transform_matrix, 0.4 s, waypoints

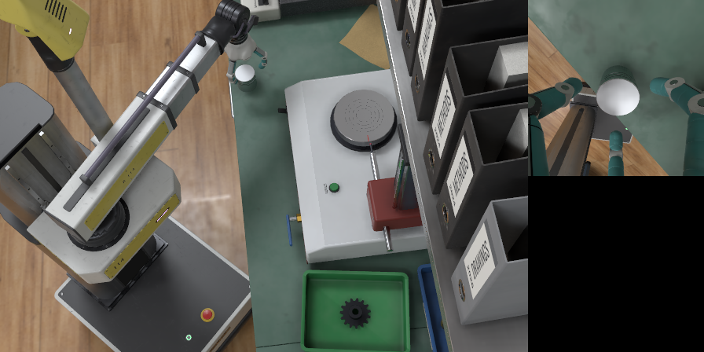R -13 622 888, 0 0 -100, 94 -34 0, 86, tips 0 -51 147, 44 25 146, -44 26 147. Camera 889 -129 2646, -33 27 -91, 77 63 -9
matrix: 0.338 0.941 -0.003 -0.013 0.941 -0.338 0.001 0.622 0.000 -0.003 -1.000 0.888; gripper: 0.086; thumb: 0.000 -0.051 0.147; index: 0.044 0.025 0.146; middle: -0.044 0.026 0.147

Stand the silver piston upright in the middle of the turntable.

matrix: 0.338 0.941 -0.003 -0.013 0.941 -0.338 0.001 0.622 0.000 -0.004 -1.000 0.840; middle: -0.045 0.026 0.147
